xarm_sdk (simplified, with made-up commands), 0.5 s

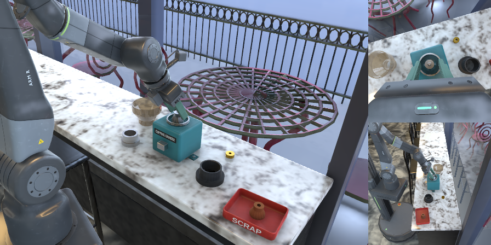R 475 31 134, 52 4 -85, 8 -100 0, 46. Camera -8 -663 574, 52 70 -49, 82 -57 4
arm.set_servo_cartesian([475.5, 31.4, 134.2, 179.9, -31.4, 4.6])
arm.set_gripper_position(355)

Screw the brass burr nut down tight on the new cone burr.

arm.set_servo_cartesian([461.9, 23.8, 169.5, 177.0, -29.8, 10.9])
